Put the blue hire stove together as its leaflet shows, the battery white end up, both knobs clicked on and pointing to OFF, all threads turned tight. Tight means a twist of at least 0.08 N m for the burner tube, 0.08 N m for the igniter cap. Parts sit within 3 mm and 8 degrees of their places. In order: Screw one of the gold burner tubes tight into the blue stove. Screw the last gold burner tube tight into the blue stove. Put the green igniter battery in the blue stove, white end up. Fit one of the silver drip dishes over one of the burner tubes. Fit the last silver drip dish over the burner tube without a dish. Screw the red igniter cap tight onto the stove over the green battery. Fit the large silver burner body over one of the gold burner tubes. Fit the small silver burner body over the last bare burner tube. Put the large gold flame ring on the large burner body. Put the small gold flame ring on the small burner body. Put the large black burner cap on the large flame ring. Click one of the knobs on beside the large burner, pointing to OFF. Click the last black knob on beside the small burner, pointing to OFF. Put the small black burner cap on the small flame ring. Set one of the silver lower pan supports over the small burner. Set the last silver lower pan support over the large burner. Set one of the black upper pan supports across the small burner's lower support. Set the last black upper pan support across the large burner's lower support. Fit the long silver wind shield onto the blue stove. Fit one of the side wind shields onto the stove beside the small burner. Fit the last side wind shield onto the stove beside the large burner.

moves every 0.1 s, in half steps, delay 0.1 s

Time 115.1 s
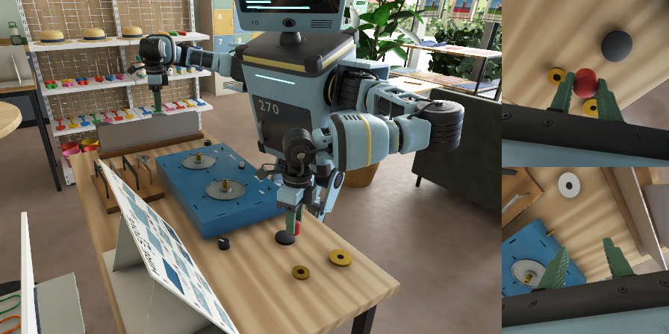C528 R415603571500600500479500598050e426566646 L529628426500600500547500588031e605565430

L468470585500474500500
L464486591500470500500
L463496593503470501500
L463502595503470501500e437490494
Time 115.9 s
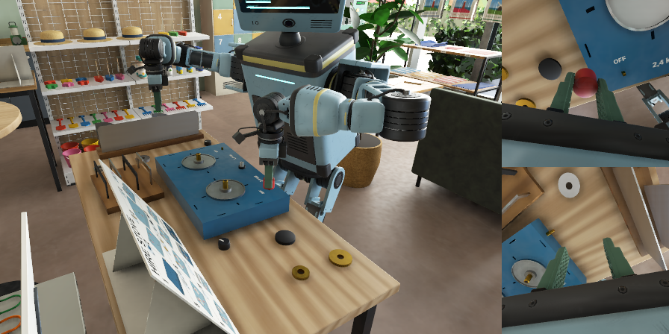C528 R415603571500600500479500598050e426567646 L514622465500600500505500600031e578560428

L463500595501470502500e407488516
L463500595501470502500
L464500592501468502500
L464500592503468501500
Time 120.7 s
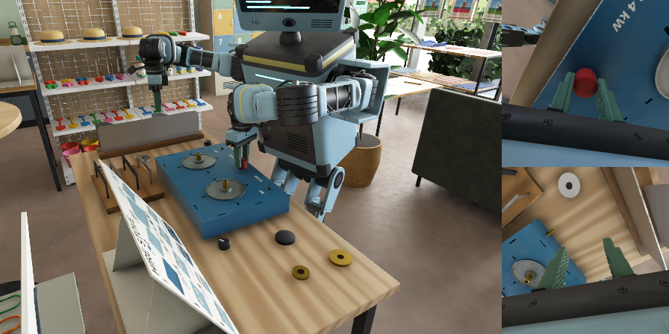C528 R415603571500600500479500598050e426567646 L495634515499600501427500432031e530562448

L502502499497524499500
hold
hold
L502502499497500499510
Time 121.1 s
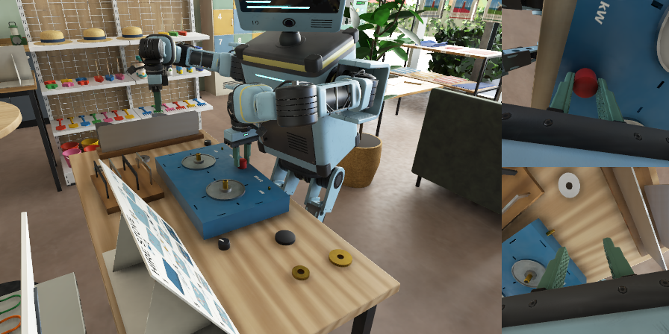C528 R415603571500600500479500598050e426566646 L495634515500600501420500440031e530562448

hold
hold
L500500500500500500500
L500500500500492500500
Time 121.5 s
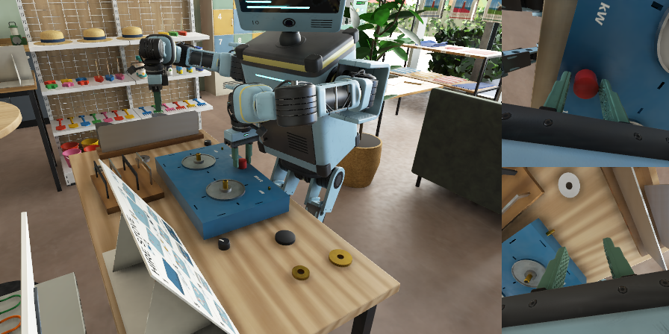C528 R415603571500600500479500598050e426566646 L496635515500600500420500440041e529562449

L500500500501454502500
L500500500501416502500e500498500
L500500500500398500500
L500500500500394500500
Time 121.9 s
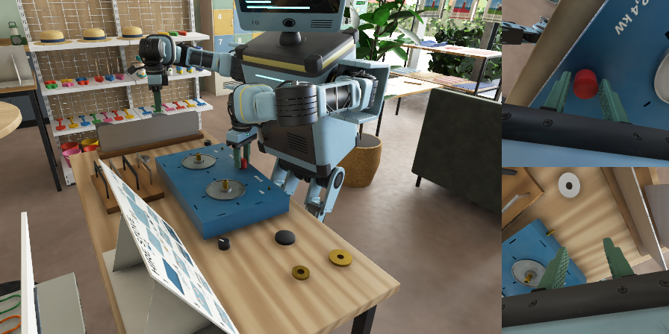C528 R415603571500600500479500598050e426567646 L496635515500600500462500408041e529562449

L500500500501396502500
L500500500501394502500e502498499
L500500500500394500500
L500500500500396500500
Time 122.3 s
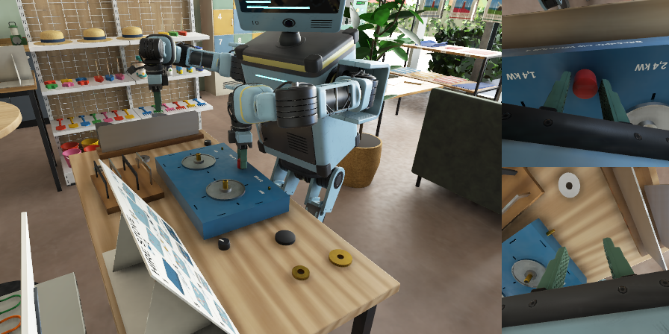C528 R415603571500600500479500598050e426566646 L495634515500600500541500409041e530562448

L500502500501396502500e499500503
L500500500499394503500
L500500500500394500500
L500500500500394500500
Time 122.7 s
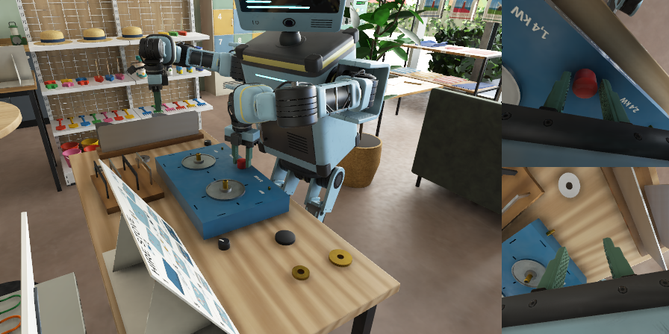C528 R415603571500600500479500598050e426566646 L496635515500600500594500465041e530563448

L500500500501394502500e500498500
L500500500501396502500
L500500500500394500500
L500500500500396500500e500500500
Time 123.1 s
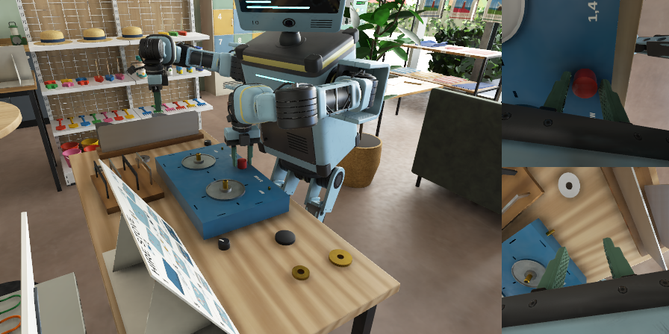C528 R415603571500600500479500598050e426567646 L496635515500600500590500544041e530564448

L500500500501396502500
L500500500501394502500
L500500500500394500500e500502500
L500500500500402500500
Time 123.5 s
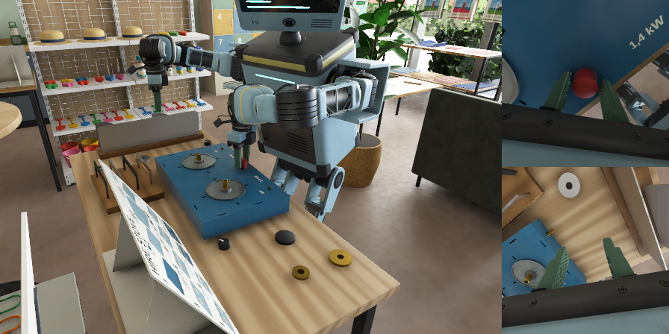C528 R415603571500600500479500598050e426566646 L496635515500600500531500595041e530564448

L500500500500438500500
hold
hold
L500500500501500502460
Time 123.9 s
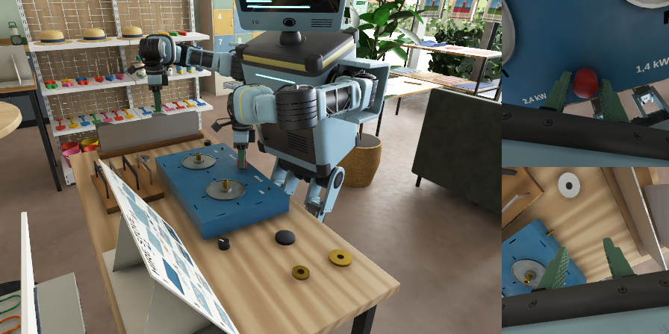C528 R415603571500600500479500598050e426566646 L496635515500600500504500600041e530564448

hold
hold
hold
L500500500499508498500
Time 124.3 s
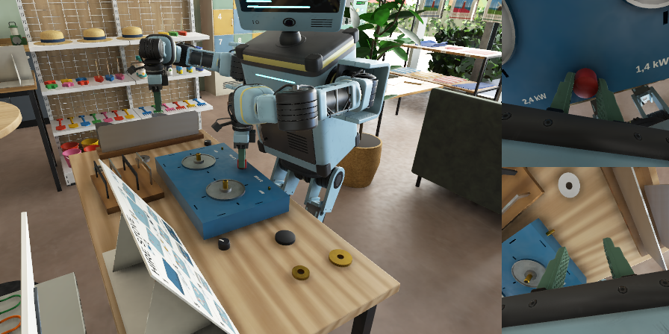C528 R415603571500600500479500598050e426566646 L496635515500600500504500600031e530564448

L500500500499546498500
L500500500500586500500e498494501
L500500500500602500500
L500500500499604498500
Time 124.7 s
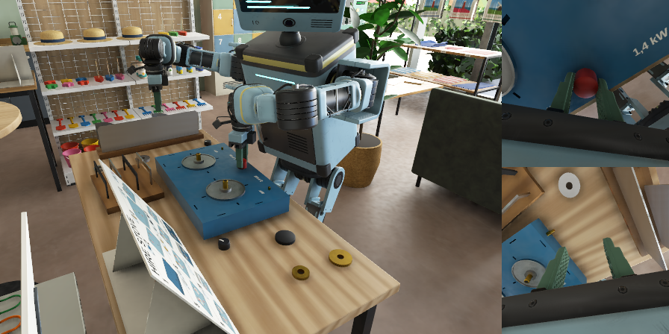C528 R415604571500600500479500598050e426567646 L495635515500600500555500584031e530564448

L500500500499604498500
L501500502499606498500e497494503
L501500502499606498500
L501500502499606498500
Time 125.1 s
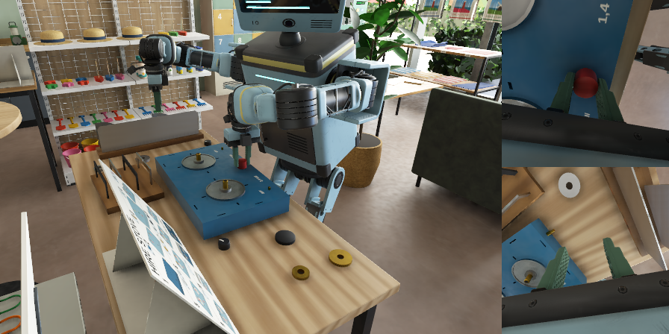C528 R415603571500600500479500598050e426567646 L495635515500600500598500519031e530563448

L501500502499604498500
L501500502499604498500e499494503
L503500501499606498500
L503500501499606498500
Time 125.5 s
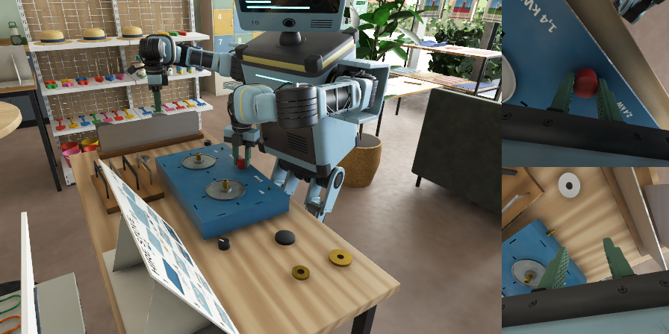C528 R415603571500600500479500598050e426566646 L495635515499600500581501442031e530563448

L503500501498604496500
L503500501497606497500
L503500501497606499500e495492504
L503498501499606498500
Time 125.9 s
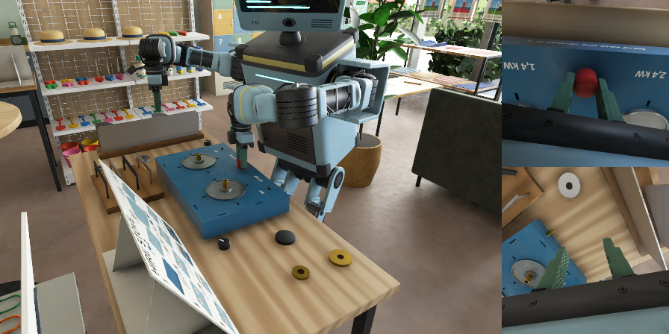C528 R415603571500600500479500598050e426567646 L495635515499600501515501401031e530562448

L503498501497606497500
L504498500497606497500
L504498498497606499500
L502498499497598499500e499492503
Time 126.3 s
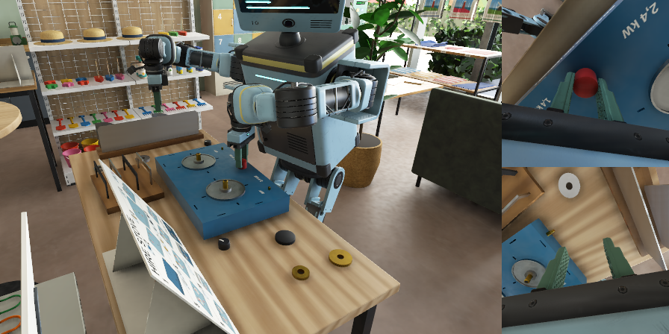C528 R415603571500600500479500598050e426567646 L495635515499600501438500421031e530563448

L502498499497560499500
hold
hold
hold
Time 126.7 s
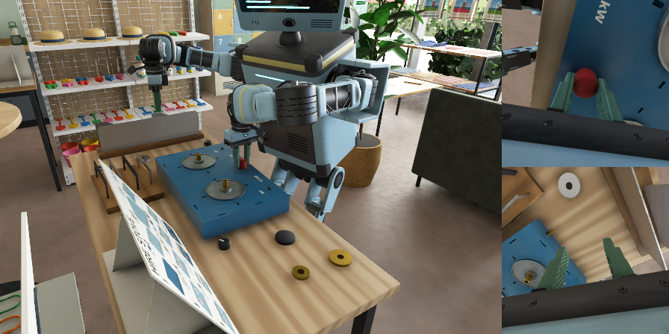C528 R415603571500600500479500598050e426566646 L495635515500600501420500440031e530562449

L502498499500500500510
hold
hold
hold
hold
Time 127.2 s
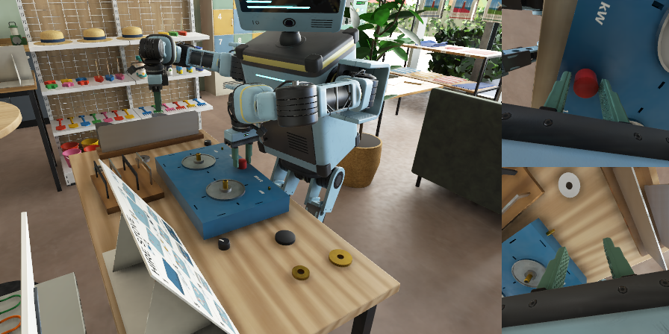C528 R415603571500600500479500598050e426566646 L495635515500600501420500440041e530562448

hold
L500500500498492501500
L500500500500454500500
L500500500500416500500
L500500500500398500500e498498501
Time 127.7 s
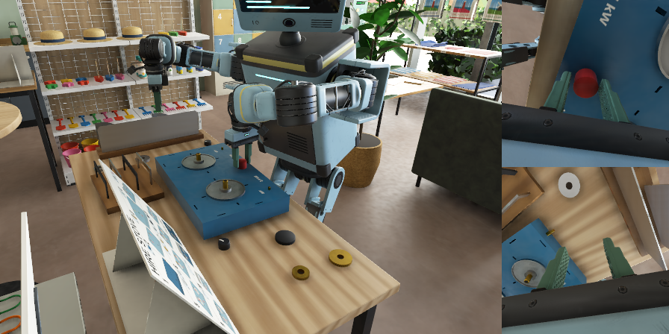C528 R415603571500600500479500598050e426566646 L495635515500600500437500423041e530563449

L498500501500396500500
L498500501501396502500
L500500500501394502500e501498502
L502500499500396500500
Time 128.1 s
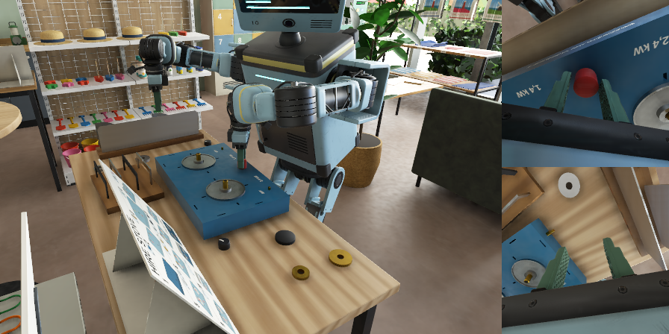C528 R415603571500600500479500598050e426567646 L495635515500600500511500401041e530562449

L500500500500394500500
L500502500500394500500
L499500498499394503500e500498500
L500500500499394503500
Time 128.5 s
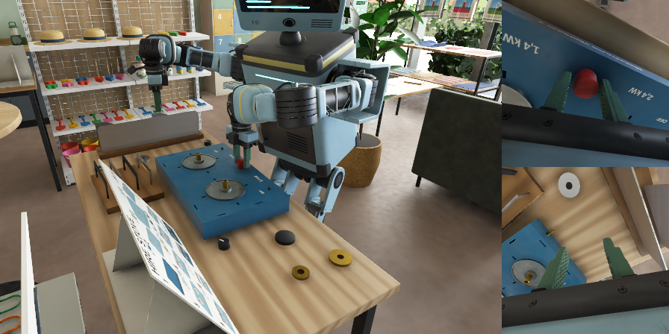C528 R415603571500600500479500598050e426566646 L495635515500600500579500439041e530563449

L501500502500394500500
L500500500500396500500e500500500
L499500498501394502500
L500500500501394502500e500498500
